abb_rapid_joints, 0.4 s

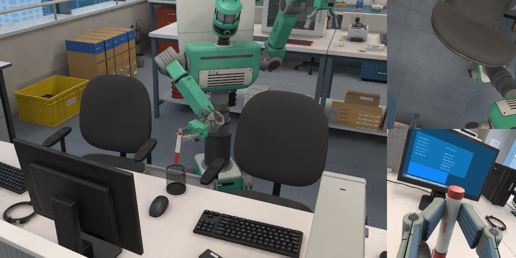R joints 113 12 31 81 -141 -92 125, 724 -368 492, 64 -76 6, -76 -63 13, 16. L joints 157 1 1 44 -1 -113 0, 498 291 837, 0 0 -100, 0 -100 0, 116. Torso joints 211. Base. Camera 2053 -626 1171, -88 20 -43, 22 98 1
T_ROB_R: MoveAbsJ [113.2,12.2,31.3,80.5,-141.1,-91.5,124.6], vmax, fine, tool0;
T_ROB_R: g_MoveTo 16.2;
T_ROB_L: MoveAbsJ [156.5,0.6,0.7,43.6,-0.8,-112.8,0.1], vmax, fine, tool0;
T_ROB_L: g_MoveTo 116.0;
Set_torso [211.4];
Set_base [0.0,0.0,0.0];

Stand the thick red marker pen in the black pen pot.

T_ROB_R: MoveAbsJ [109.5,11.6,32.1,78.3,-142.0,-92.7,125.4], vmax, fine, tool0;
T_ROB_R: g_MoveTo 0.0;
Set_base [0.0,0.1,0.0];
